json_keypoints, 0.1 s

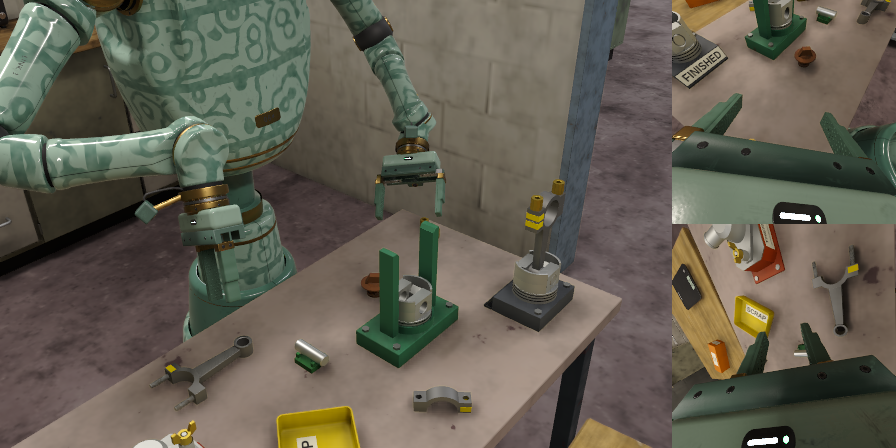R 391 -318 976, 41 -23 -88, -90 7 -44, 46. L 346 169 875, 47 -67 -57, -87 -44 -20, 110. Base. Camera 1061 -758 1555, -60 61 -52, 73 69 -4
{"right": {"points": [342.0, -290.2, 1082.2, 421.0, -320.2, 990.7, 361.8, -315.3, 961.9]}, "left": {"points": [289.2, 250.0, 943.4, 288.8, 140.2, 862.4, 402.5, 197.9, 887.9]}, "base": [0.0, 0.0, 0.000]}

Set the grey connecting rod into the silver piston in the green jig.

{"right": {"points": [339.0, -316.7, 1072.9, 412.0, -329.5, 973.4, 353.7, -323.3, 949.8]}, "left": {"points": [289.0, 249.8, 943.2, 288.7, 140.0, 862.1, 402.3, 197.7, 887.7]}, "base": [0.1, 0.1, 0.000]}
